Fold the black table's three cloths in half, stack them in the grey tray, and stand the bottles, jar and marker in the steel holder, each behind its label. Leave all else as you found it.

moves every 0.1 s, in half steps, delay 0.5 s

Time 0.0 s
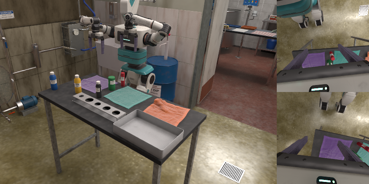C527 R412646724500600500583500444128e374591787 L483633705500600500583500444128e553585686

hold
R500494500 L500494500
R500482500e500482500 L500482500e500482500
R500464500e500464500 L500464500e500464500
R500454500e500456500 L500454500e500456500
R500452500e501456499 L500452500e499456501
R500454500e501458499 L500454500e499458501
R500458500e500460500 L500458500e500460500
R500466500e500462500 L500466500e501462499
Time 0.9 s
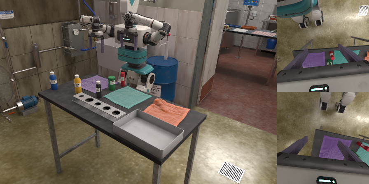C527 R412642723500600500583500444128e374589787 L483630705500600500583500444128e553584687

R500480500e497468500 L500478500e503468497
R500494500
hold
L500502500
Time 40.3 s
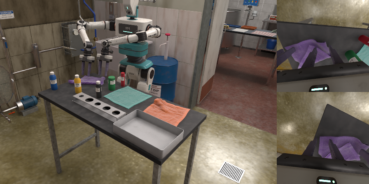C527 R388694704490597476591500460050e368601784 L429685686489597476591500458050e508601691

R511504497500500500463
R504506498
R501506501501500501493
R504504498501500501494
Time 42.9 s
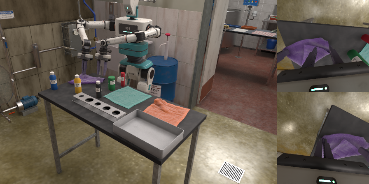C527 R382690706489597476592500460006e366599788 L425684687489597476591500458050e504601693

Re500498500
hold
hold
hold
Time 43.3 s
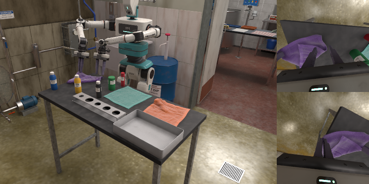C527 R375687709489597476592500460006e364599794 L422684689489597477591500458050e502602695

L498506511500494500500
L495514523500484500500
L493520534500478500500
L493526540500474500500
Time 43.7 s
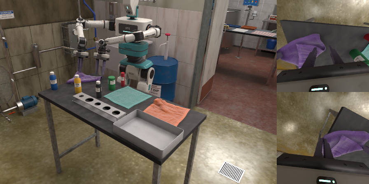C527 R374687710489597476592500460006e363598795 L422684689489597476591500458050e502602695

L496532531500480500500
L496536516500490500500
L499536504e490514507
L500530500
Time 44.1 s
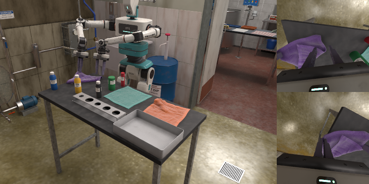C527 R374687710489597476592500460006e363598795 L422685691491597476593500463050e500602696

L499520501
L499514501499500501487
L497508500
L496506502501500501475
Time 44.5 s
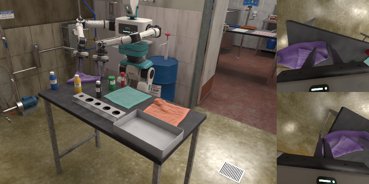C527 R374687710489597476591500460006e363598795 L420692698495597475597500477050e495607699

L496506502501500499500
L499504499500500497490
L497504500500500497490
L497506500500500497492
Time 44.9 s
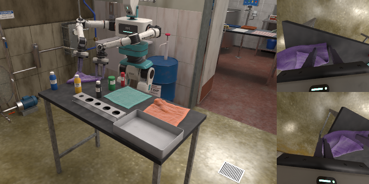C527 R374687710489597476592500460006e363598795 L420697698494596474597500477050e494609700

L494506500500500500492
L496504499500500500495
L497504500500500500495
L497506500499500499495
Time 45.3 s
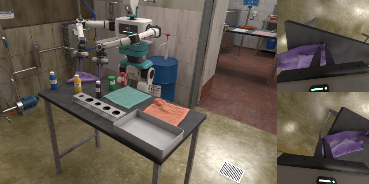C527 R374687710489597476591500460006e363598795 L419697698493597475597501477017e493609701

hold
hold
R499498499 L499500499
R499494499 L500494497
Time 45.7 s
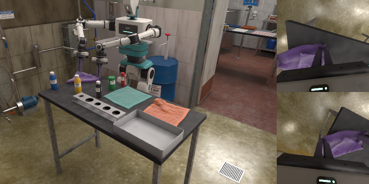C527 R374687710489597476592500460006e363598795 L418697698493597475597501477009e492609702

R499490499 L500482494500502500500
R501484499499502501500 L501468493
R503478497 L504456493499502501500
R501474496497502500500 L504448493499504501500
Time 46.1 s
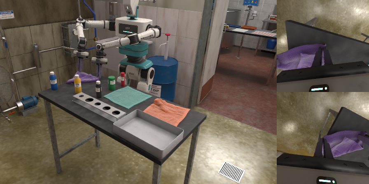C527 R374687710489597476592500460006e363598795 L418697698494596474597500477009e492609702

R503464494497502500500 L504438487497506500500e510456493
R505454494497504503500 L504428484497506500500
R508444491497504503500 L506422481496506502500
R511434488494504503500 L508420477496508502500
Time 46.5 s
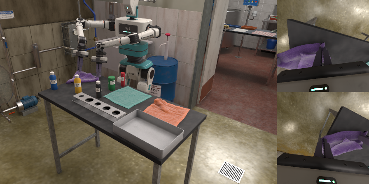C527 R374684709489596476591500459006e363597795 L417693697494596474597500476005e493607701

R512426490494506503500 L507416474493510502500
R514418488494506503500e508462500 L509412473493510502500
R515412487494506503500e513456495 L512410470493512502500
R518410487493506505500 L510410468494512503500
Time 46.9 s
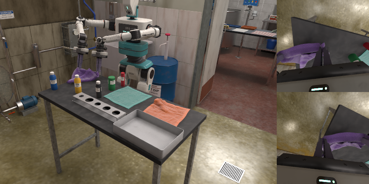C527 R374677708487596474590500457006e364594796 L418679695492596473596501473005e496599699

R521412486493506505500 L513412468492512503500e534454496
R521414486494508503500 L517412470492512503500e535454497
R525416488494508503500 L520416472493512502500e538462497
R531420487493506505500 L526422472493510502500e539466496
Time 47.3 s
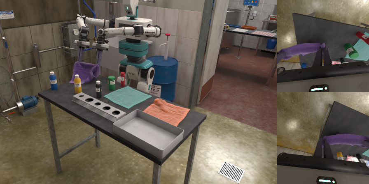C527 R377663706485595471589501454006e365587796 L420663690488595469594501467005e502589696

R536424487493506505500 L529424472493510502500e542470496
R539428490494506503500 L533426473494510503500e548472495
R544432491494506503500 L537432474494510503500
R546434491494506503500 L540434474493510502500
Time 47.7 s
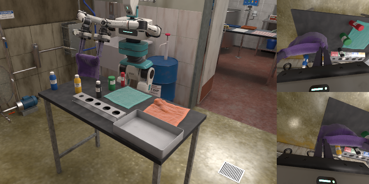C527 R381640703480592467586501449006e368578795 L423640683482592465590501457005e509579695

R544440491494506503500 L539440479493510502500
R538446491496504504500 L533446482493508502500
R531456493497504503500 L526458483496506502500
R524466495496504502500 L521466486497504500500
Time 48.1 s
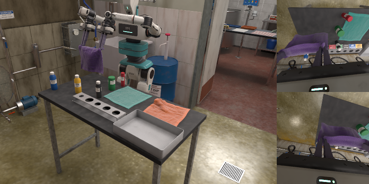C527 R388625700476590464584500446006e373570792 L428625677478590463587501451005e519573694

R514478497 L515476489497504500500
R507486498 L508486494
R504494498 L504494498
hold
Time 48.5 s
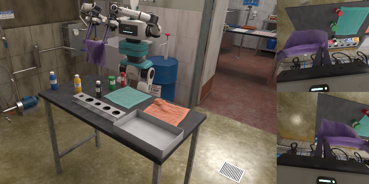C527 R398611698473588461582500442006e379563788 L437611672473588461583501444005e529569693

L501500499
R499500501
hold
hold
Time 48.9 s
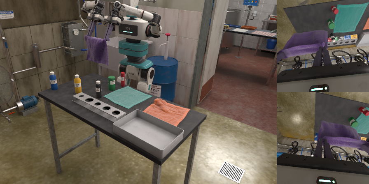C527 R403604697471587460581500441006e382560786 L441604670470587460581500441005e533568693

hold
hold
hold
hold
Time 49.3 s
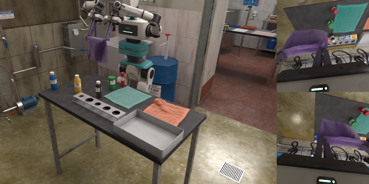C527 R403604697471587460581500441006e383560786 L441604670470587460581500441005e533568693

hold
hold
hold
hold
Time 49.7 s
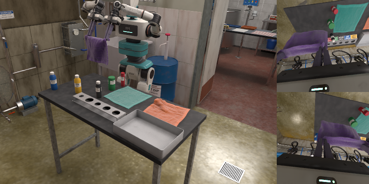C527 R403604697471587460581500441006e383560786 L441604670470587460581500441005e533568693

hold
L500500500
hold
hold
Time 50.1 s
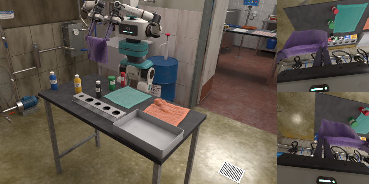C527 R403604697471587460581500441006e383560786 L441604670470587460581500441005e533568693

hold
hold
hold
hold
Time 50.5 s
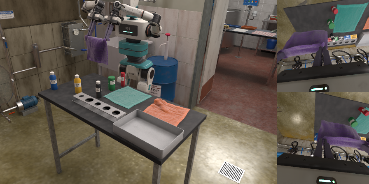C527 R403604697471587460581500441006e383560786 L441604670470587460581500441005e533568693

hold
hold
hold
B500500502
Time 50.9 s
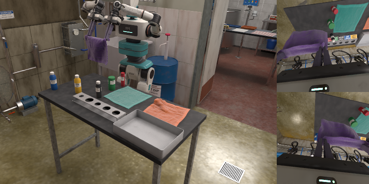C527 R403604697471587460581500441006e383560786 L441604670470587460581500441005e533568693

B499500509
B499500519
B498500530
R501500499 L504500498 B497500540
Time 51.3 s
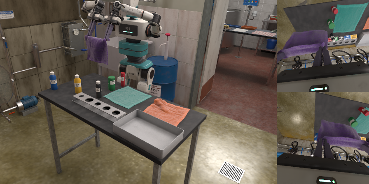C527 R403604697471587460581500441006e383560786 L441604670470587460581500441005e533568693

L504500498 B496500549
R503500500 B496500557
B496500564
L504500498 B495499569
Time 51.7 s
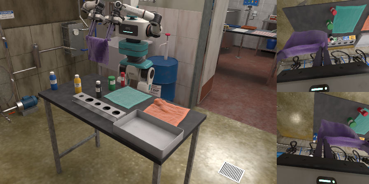C527 R406604695472587459582500443006e383560783 L445604669472587459582500443005e536568695

B494499573
B494500576
B495500578
R501500499 B495500577
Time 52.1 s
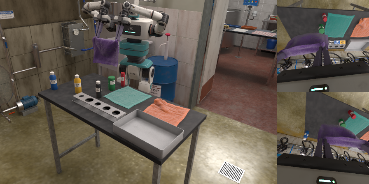C527 R421604686477587456589500454006e388560768 L462604664477587456589500454005e552568703

B495499575
B495499572
B495500568
B495500562
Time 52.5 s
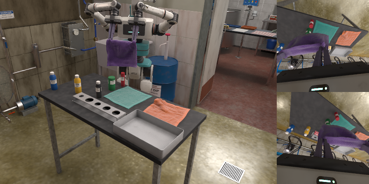C527 R453604673489587452597500477006e399560747 L498604663488587451597500477005e574568720

R499500501 B496500555
L499500499 B497500546
R496498499 B497500537
B498500527
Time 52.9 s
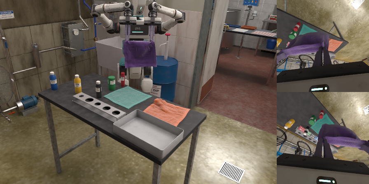C527 R485604669500587450600500500006e415560728 L531604669500587450600500500005e591568743

R497500500 L499500501 B499500517
R496500499 L497500500 B500500508
B506500506
B516500511
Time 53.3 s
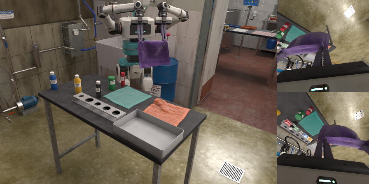C527 R509604671509587451598500517006e430560717 L554604679508587451598500517005e601568762

B527500521
R504504496 B537501530
L506502497 B546502538
B553502544
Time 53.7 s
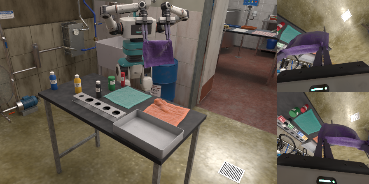C527 R516604672512587452597500523006e435560714 L562604683511587451597500523005e603568768

B558502548
R501502499 L503502500 B562503551
B565504553
B565503554
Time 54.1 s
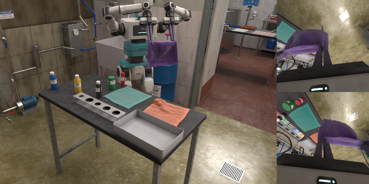C527 R528604664515587452596499529006e445560700 L572604677515587452596500529005e609568765

B563503552
B559503549
B554503545
B547502539
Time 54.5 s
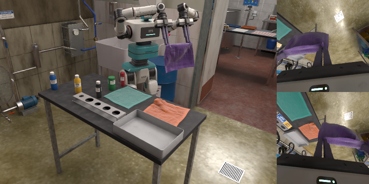C527 R560604647522587455590499543006e472560671 L602604667521587455590500543005e625568759

B539501532
B529500524
B518500515
R494496500 L497498500 B508500506
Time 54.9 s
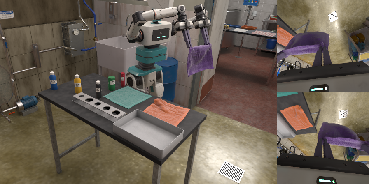C527 R593604634528587459583500555006e507560643 L632604660527587458583500555005e644568755

B505500497
B511500489
B522500481
B533499474
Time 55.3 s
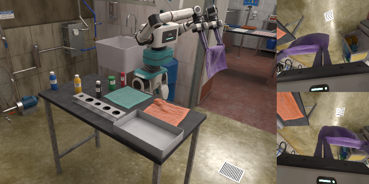C527 R621604629532587462577500564006e531560629 L656604659532587462577500564005e656568754

R503504494 L504504496 B542499467
R498502496 B550498461
L499500499 B556498455
R498502496 B560497451
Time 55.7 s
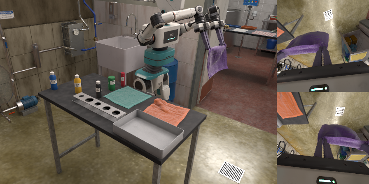C527 R624603626533587462576500565006e533560626 L660603656532586461576500565005e659568750

B563497448
B566497447
B567497446
L501500499 B565496446
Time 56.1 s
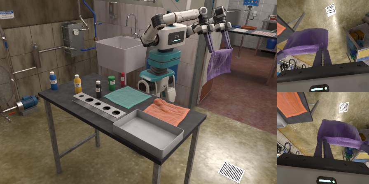C527 R625603606529587459582500557006e534560615 L664604632528587459582500557005e672568726

B563497448
B560497451
B555498456
B548498461
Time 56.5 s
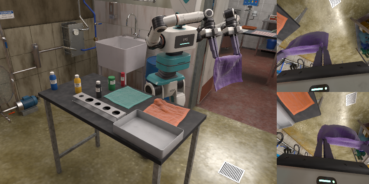C527 R622604574522587455590500543006e534560598 L664604594521587455590500543005e687568686

B540499467
B532499473
R500498503 L502498504 B523499481
B513500489
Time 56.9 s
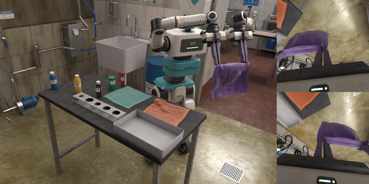C527 R615604546515587453595499530006e530560581 L659604560515587453595500530005e696568643

R500498503 B504500495
B500500493
B499500483
B500500471
